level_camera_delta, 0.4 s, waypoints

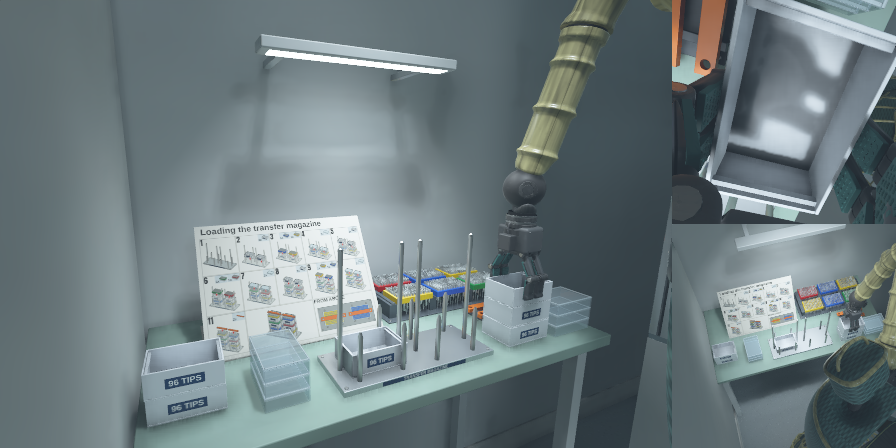R 419 302 814, 0 100 0, 41 0 -91, 81. Base. Camera 423, 0 18 98, 100 0 0

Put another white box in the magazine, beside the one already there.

R501488500500500500487 B500500500
